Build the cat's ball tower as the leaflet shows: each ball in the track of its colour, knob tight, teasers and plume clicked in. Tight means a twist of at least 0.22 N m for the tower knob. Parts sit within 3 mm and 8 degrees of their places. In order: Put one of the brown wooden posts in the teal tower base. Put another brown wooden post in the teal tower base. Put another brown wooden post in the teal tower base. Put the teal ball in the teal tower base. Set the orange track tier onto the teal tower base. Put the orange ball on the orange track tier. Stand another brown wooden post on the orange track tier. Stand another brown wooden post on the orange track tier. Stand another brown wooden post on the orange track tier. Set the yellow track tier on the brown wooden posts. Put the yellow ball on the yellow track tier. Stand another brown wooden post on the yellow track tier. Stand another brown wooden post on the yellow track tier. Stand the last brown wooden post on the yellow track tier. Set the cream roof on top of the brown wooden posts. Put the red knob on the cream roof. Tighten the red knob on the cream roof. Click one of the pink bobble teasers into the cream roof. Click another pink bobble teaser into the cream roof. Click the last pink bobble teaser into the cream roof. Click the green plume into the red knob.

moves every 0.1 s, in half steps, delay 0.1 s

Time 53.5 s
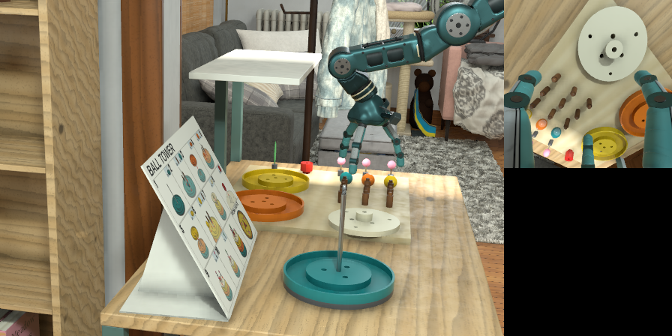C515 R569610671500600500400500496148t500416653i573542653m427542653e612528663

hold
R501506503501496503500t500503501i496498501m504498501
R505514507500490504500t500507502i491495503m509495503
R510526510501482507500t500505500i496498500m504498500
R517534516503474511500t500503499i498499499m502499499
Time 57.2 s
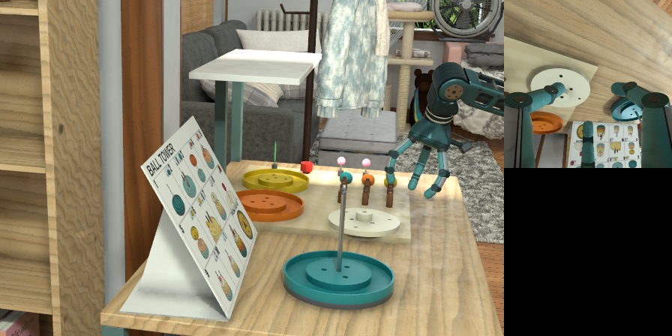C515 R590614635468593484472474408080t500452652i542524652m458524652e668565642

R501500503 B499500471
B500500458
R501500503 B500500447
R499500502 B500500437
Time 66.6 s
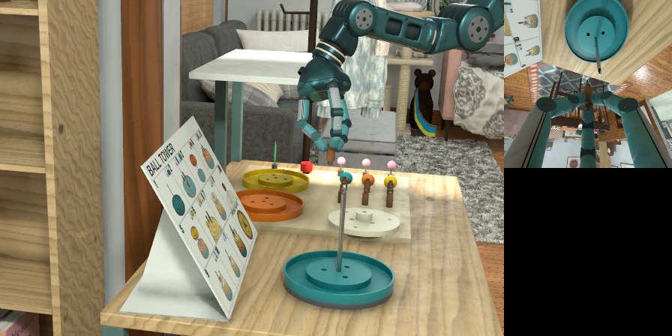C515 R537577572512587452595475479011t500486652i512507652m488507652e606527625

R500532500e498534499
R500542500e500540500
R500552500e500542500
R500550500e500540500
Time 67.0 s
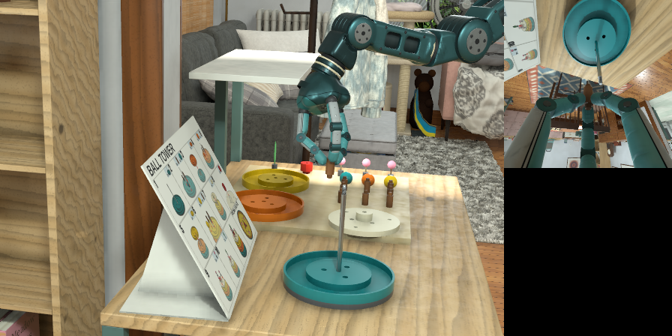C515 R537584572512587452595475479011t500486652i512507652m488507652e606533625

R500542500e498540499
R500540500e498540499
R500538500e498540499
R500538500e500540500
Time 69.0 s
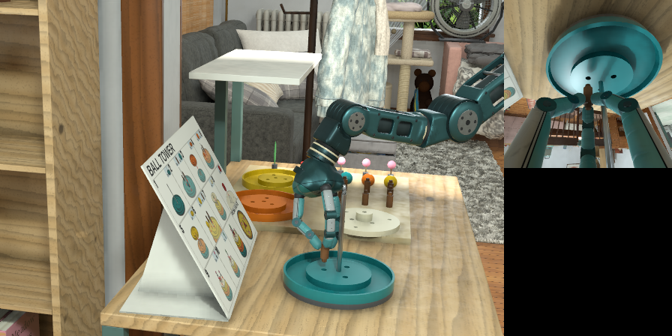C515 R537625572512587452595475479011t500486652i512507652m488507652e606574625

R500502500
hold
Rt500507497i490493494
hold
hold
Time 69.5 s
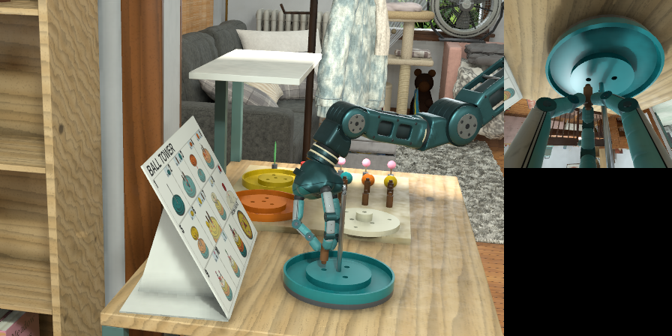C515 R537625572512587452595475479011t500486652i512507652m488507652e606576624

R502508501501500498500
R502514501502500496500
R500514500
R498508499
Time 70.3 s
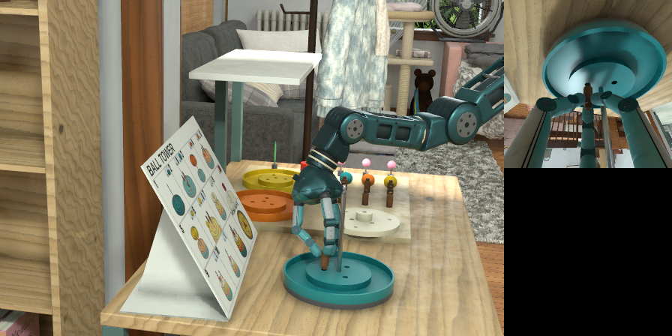C515 R537628572513587452594474479011t500486652i512507652m488507652e605575624

R500508500
R500508500499500502500
R500508500
R500508500
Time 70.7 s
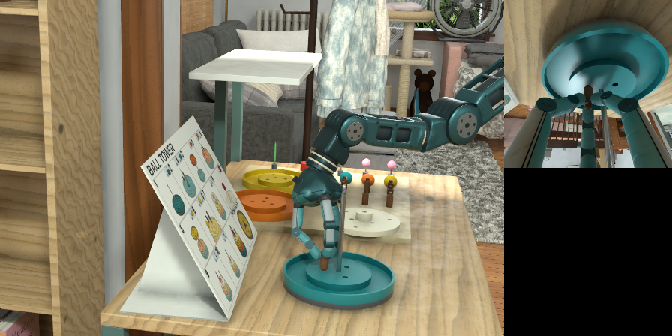C515 R537629572513587452594475479011t500486652i512507652m488507652e606575624

R502508501
R500504500
hold
hold
hold
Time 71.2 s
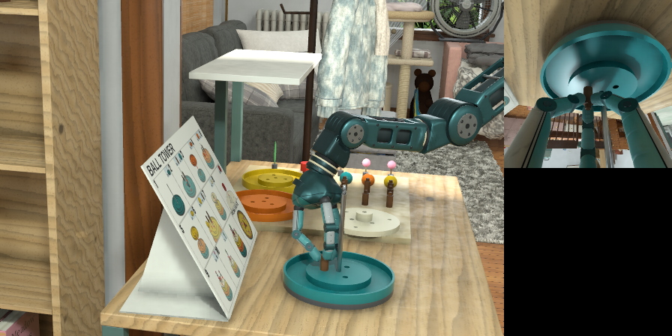C515 R537630572512587452594475479011t500486652i512507652m488507652e606575624

hold
Rt500503498i495496497m505497497
Rt500499500i499500500m501500500
Ri501500500m499500500
Rt500499500i501501500m499501500
Rt500498500i502501500m498501500
Rt500498500i502501500
Rt500498500m498501500
hold
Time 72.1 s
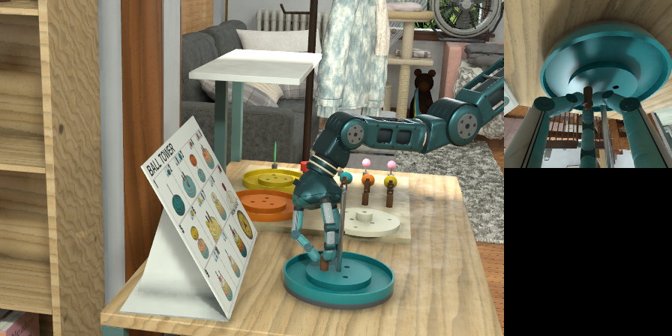C515 R537630572513587452594475479017t500483652i515508652m485509652e606576624

Rt500499500
Rt500499500i501501500
hold
Rt500499500
hold
R500496500t500497500i502501500m497501500
R500488500i502501500
R500478500i502501500
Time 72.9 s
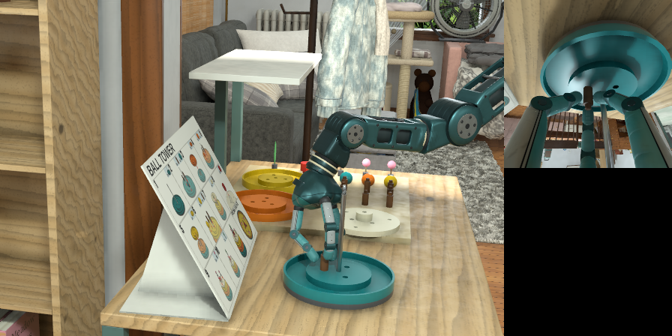C515 R537630572513587452594475479022t500480652i517510652m483510652e606576624

R502470501
R501466512504502502500
R499470531508506506500
R503480554510510510500
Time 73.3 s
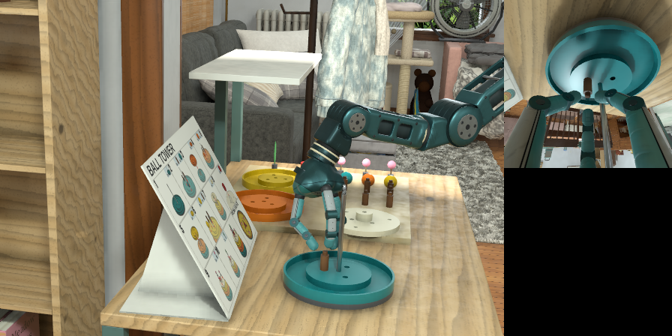C515 R537624573511588453594476477026t500479652i518510652m482511652e606576625

R507490572514512512500
R515498587518512512500
R521502600520512513500
R528506608520512513500i501500500
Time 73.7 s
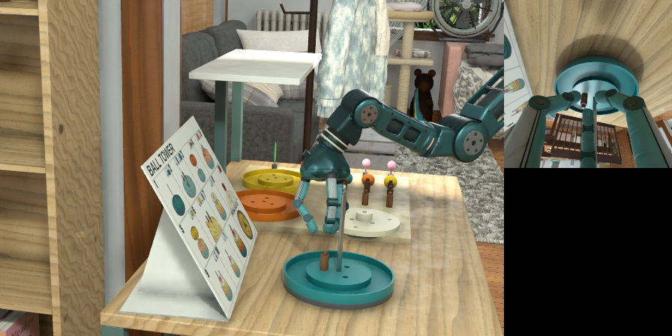C515 R538622589499593463594488467026t500479652i518510652m481511652e612585629

R532508610520514513500
R535508609522514514500
R536508607522514514500
R538508607520512513500t500499500m499501500
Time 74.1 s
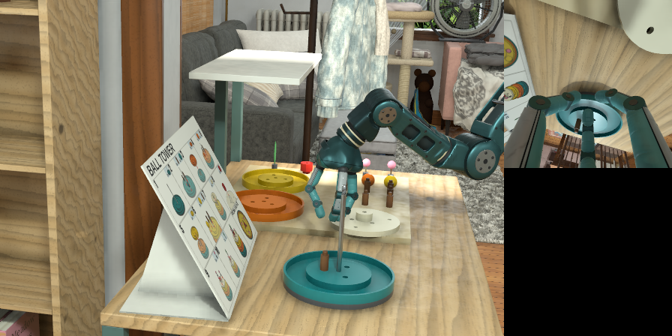C515 R544623612486596477590503457026t500479652i519511652m481511652e622597637

R540506608520514513500i501500500
R541504606520514513500
R544504605521514511500
R544504605523514512500t500499500
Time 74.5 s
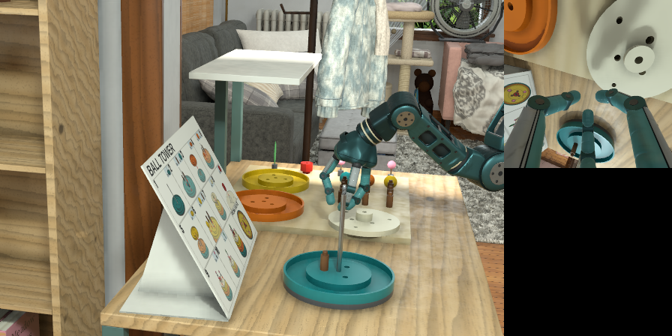C515 R552624635475596492585518450028t500478652i519511652m481511652e634605645

R545502603522516514500
R546500604522516514500
R547500602521516511500i501500500
R547502600522516510500
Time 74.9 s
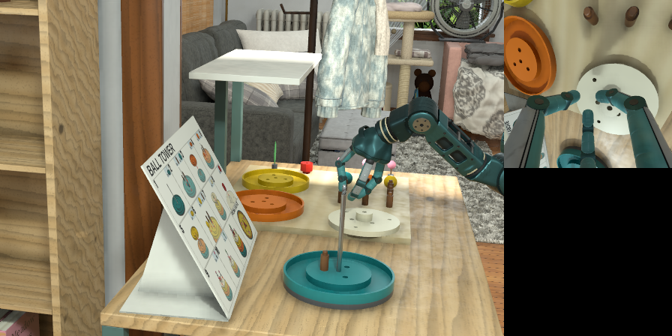C515 R561624657466593510577534445029t500477652i519511652m480511652e648611651

R546504597522516510500
R542506586521514511500
R537508572518510509500
R528512554515508506500
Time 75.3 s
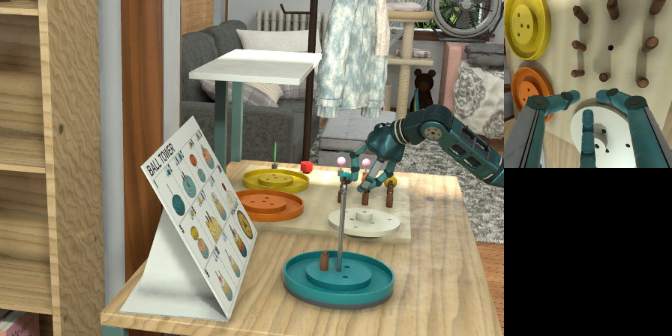C515 R570625676461588527568547444029t500477652i520512652m480511652e661614655

R519516537512504504500
R509516521508502502500
hold
hold
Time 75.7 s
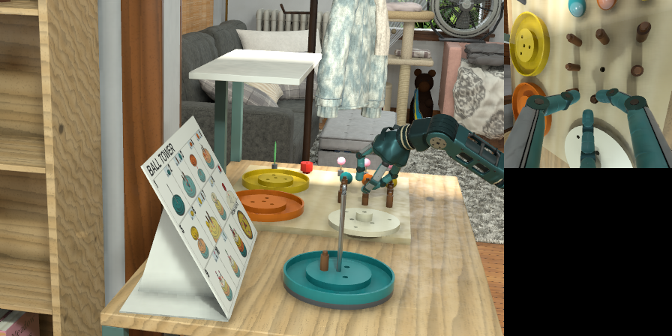C515 R574628684459585534565553445029t500477652i520512652m480511652e669614655

hold
R500512500
R501522498
R503526499
R500522500t500502500i498499500m502499500
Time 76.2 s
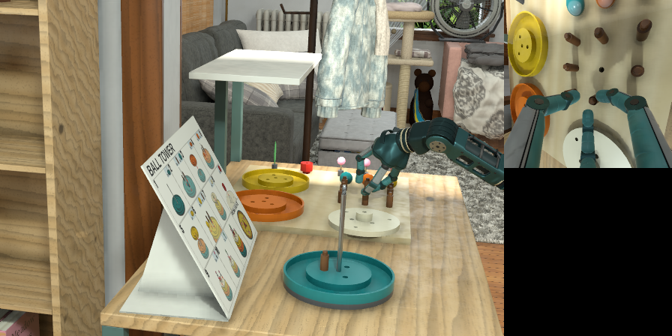C515 R574630684460585534565553445029t500477652i520512652m480511652e670614655

R500518500t500504500i496498500m504498500
R500512500
R500506500t500504500i496498500m504498500
Rt500504500i496498500m504498500
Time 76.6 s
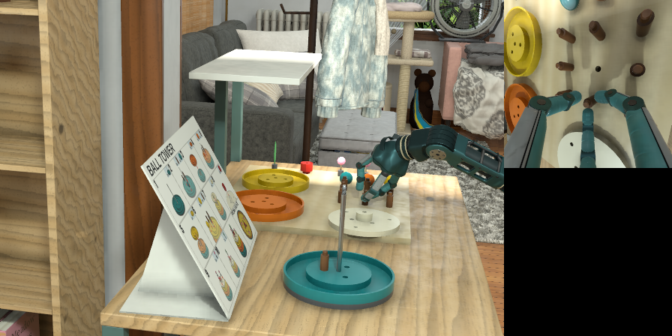C515 R574634683459585534565553445023t500480652i517510652m483510652e672614655

Rt500504500i496498500m504498500
Rt500504500i496498500m504497500
Rt500504500i496497500m505497500
Rt500501500i498499499m503499499
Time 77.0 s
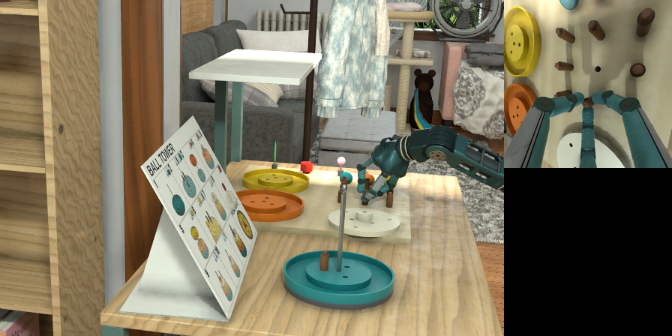C515 R574634683459585534565553445015t500484652i514508653m486508653e672614655

R500498500t500504498i493496496m507496496
R500492500t500507496i489494493m511494493
R500482500t500508496i489493493
R500476500
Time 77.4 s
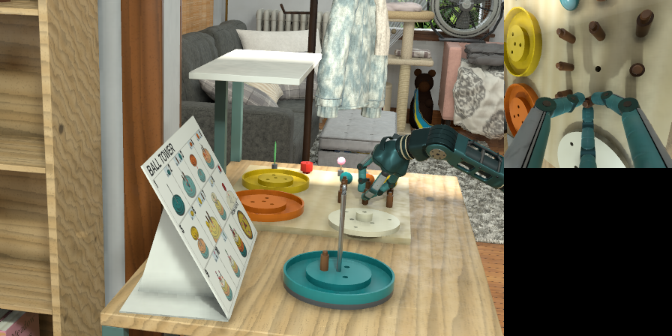C515 R574633683459585534565553445012t500486652i513507652m488507652e671614655

R500482500
hold
hold
hold
R498488499
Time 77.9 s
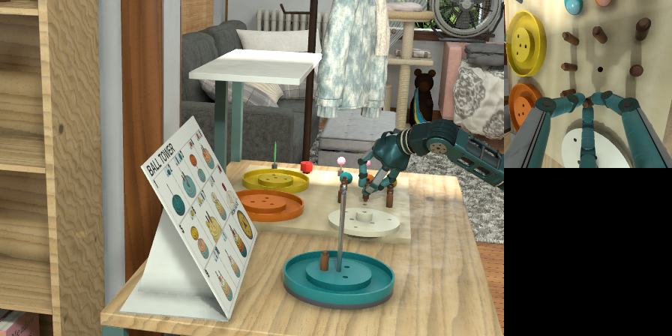C515 R574630683459585534565553445012t500486652i513507652m488507652e670614655

R497476496
R492468477502498501500
R485470456504494502500
R477474429504490502500
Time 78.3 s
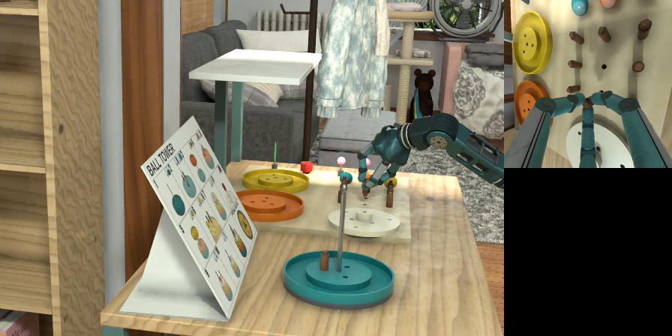C515 R573625680459584534565554446012t500486652i513507652m488507652e668614655

R473482411502486501500
R470488400500484500500
R468492399498484499500
R470494403498484499500
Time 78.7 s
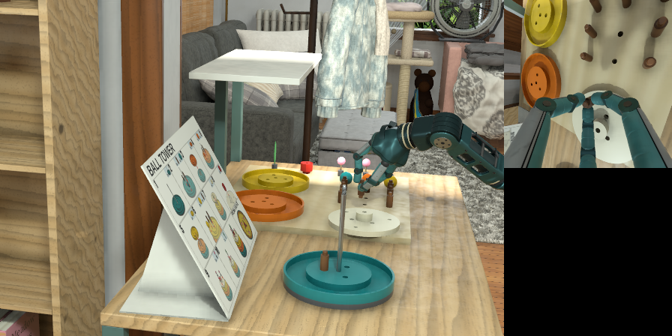C515 R567622662455584531570555454012t500486652i513507652m488507652e663614653

R475496407497486501500
R477498411497486501500
R477500408498486499500
R476500401498486499500
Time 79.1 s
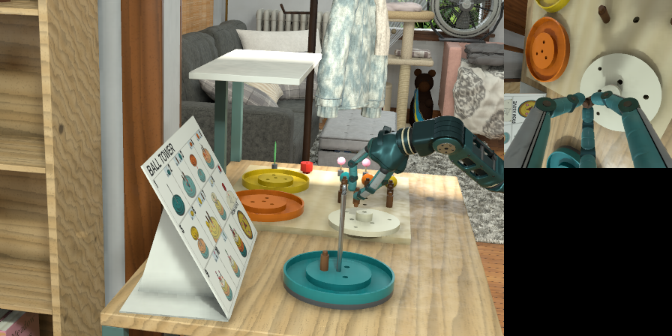C515 R562621643452584526574555461012t500486652i513507652m488507652e656613648

R476498396498486499500
R475498394497486501500
R477500395497486501500
R480500394498486499500
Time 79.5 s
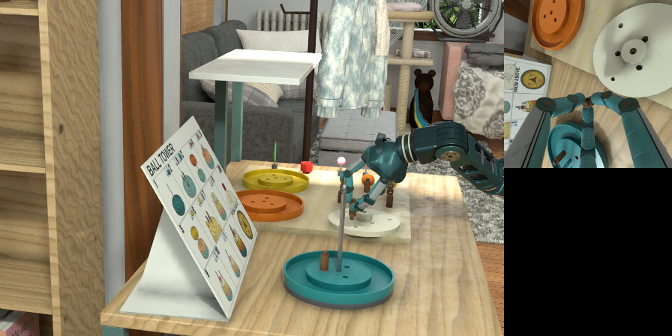C515 R557621621450584520577554467012t500486652i513507652m488507652e649610640

R480500394500486500500
R480500394499486502500
R481500395497486501500
R482502398497486501500
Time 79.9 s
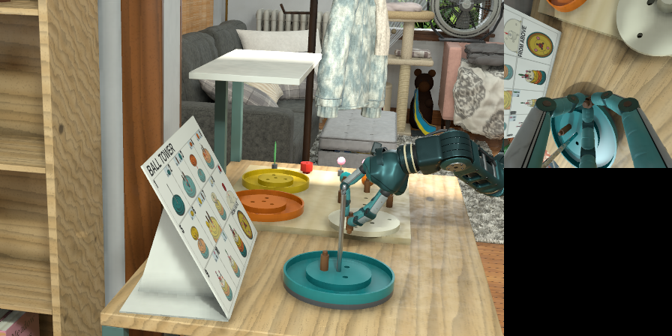C515 R553621599448584515580554475012t500486652i513507652m488507652e643605630

R485504406498486499500i490494495m511494494
R488510421498486499500
R491514436498488499500
R494518456501492498500
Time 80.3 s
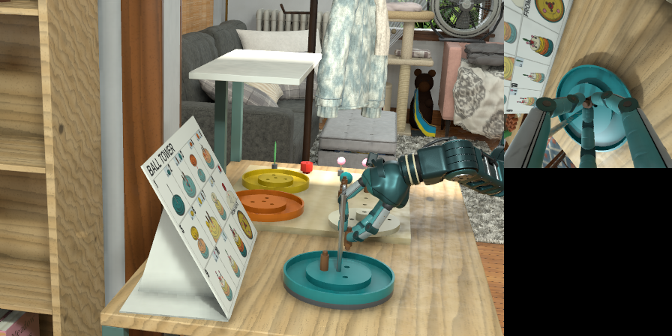C515 R550623580447584510582554482012t500486652i513507652m488507652e638599620

R497518471
R498510487
R499504497500498500500
hold
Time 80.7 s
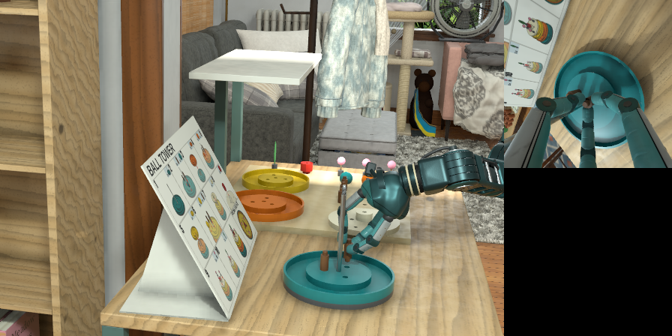C515 R549625575447585510583553485012t500486652i513507652m488507652e637597616

hold
hold
R500500500
R500504500
R501510498501500498500
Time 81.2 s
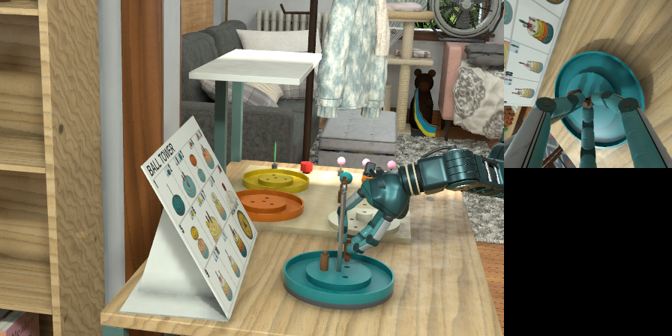C515 R549625575447585509583553485012t500486652i513507652m488507652e637597616

R501512498
R499510497
R500506500
hold
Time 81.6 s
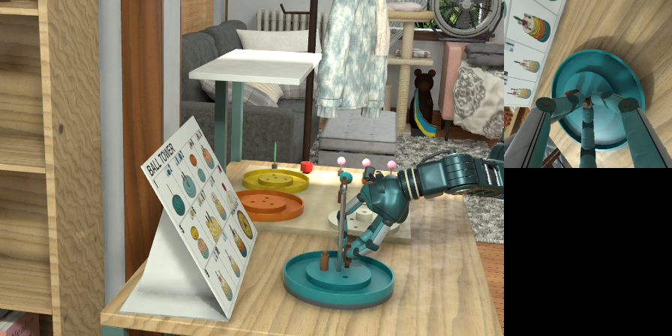C515 R549628575448585510584553486012t500486652i513507652m488507652e637597616

hold
R500500500
hold
R499504502
R499508502
R499510502502502501500
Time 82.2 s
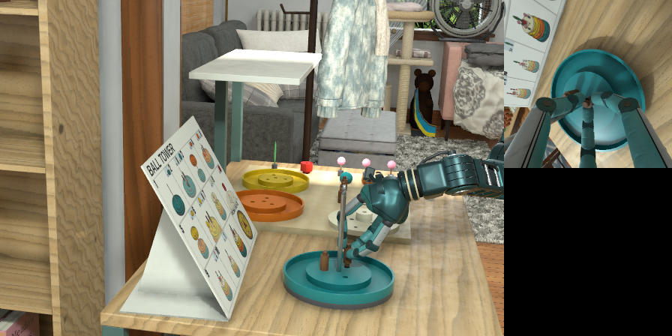C515 R549628575448585509584553486012t500486652i513507652m488507652e637597616

R500510500
R501508498
R500508500
hold
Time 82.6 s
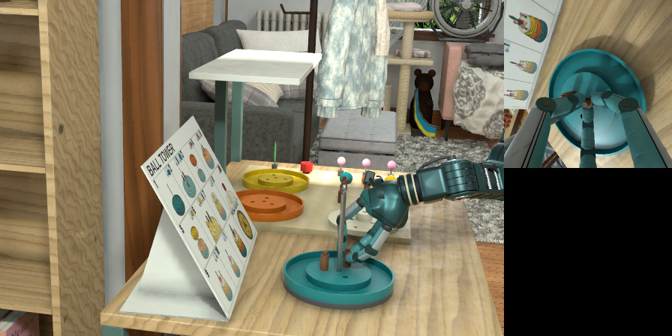C515 R549630575448585511583553485012t500486652i513507652m488507652e637597616

hold
Rt500505497i492496496m508496495
Rt500502499i497499499m503499499
Rt500499500i501500500m499500500
Rt500499500i501501500m499501500
Rt500498500i502501500m498501500
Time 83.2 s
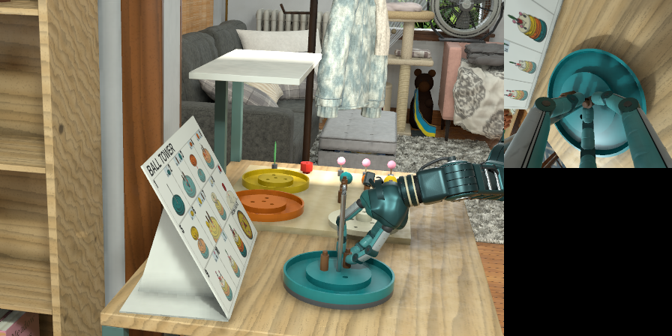C515 R549630575448585511583553485014t500485652i514508652m487508653e637597616

Rt500498500i502501500m498501500
Rt500498500i502501500
hold
Rm498501500
Rt500499500
